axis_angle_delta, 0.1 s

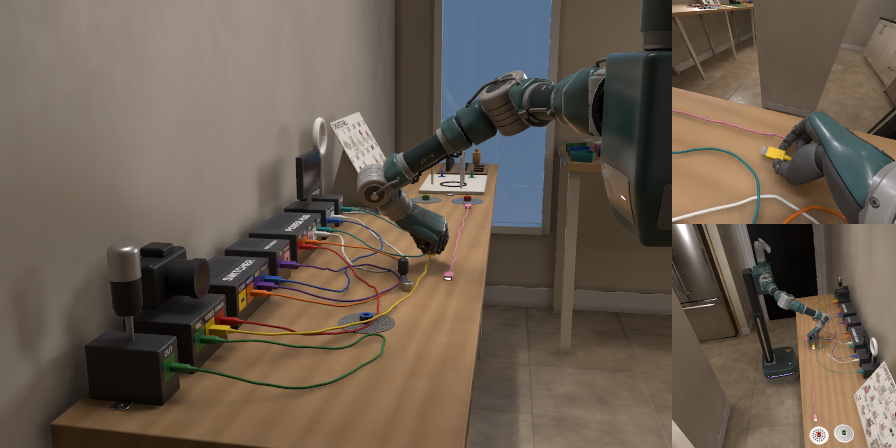R 344 -634 31, -6 -51 -86, -99 14 -1, 5, tips 15 33 124, 16 61 125, 6 44 64, -10 41 57, -22 41 52. Base. Camera 320 931 454, 15 -96 -23, -99 -15 -2

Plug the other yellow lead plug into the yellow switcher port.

position: 0.0 -0.1 0.5; rotation: -0.89 0.41 -0.18 0.1; gripper: 0.0; thumb: 0.1 1.1 -0.3; index: 0.2 -1.2 -0.3; middle: 0.0 0.1 -0.1; ring: -0.1 0.1 -0.1; little: 0.0 0.0 0.0
base: 0.0 0.0 0.0
